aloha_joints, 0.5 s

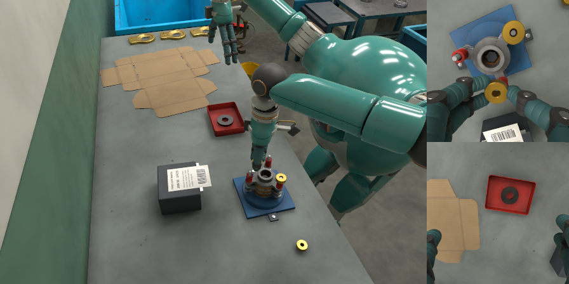R joints 150 87 -85 107 126 -109 -33, 400 -258 272, 0 0 -100, 0 100 0, 126, tips 0 -75 146, 12 74 147, -12 74 147. L joints 142 62 -95 104 -63 85 121, 471 107 147, 2 1 -100, 60 80 2, 17, tips 0 17 145, 12 -16 146, -12 -16 147. Torso joints 386. Base. Camera 778 530 715, -29 -66 -70, -91 42 -1
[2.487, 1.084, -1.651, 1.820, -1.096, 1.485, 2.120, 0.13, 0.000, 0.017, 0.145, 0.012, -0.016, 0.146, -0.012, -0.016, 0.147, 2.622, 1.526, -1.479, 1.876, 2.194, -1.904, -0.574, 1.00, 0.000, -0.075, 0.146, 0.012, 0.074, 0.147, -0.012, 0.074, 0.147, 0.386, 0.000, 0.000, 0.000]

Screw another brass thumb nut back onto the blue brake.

[2.611, 1.058, -1.741, 1.967, -1.024, 1.375, 2.849, 0.02, 0.000, 0.001, 0.138, 0.012, -0.004, 0.142, -0.012, -0.002, 0.141, 2.623, 1.527, -1.479, 1.875, 2.195, -1.905, -0.574, 1.00, 0.000, -0.075, 0.146, 0.012, 0.074, 0.147, -0.012, 0.074, 0.147, 0.386, 0.000, 0.000, 0.000]
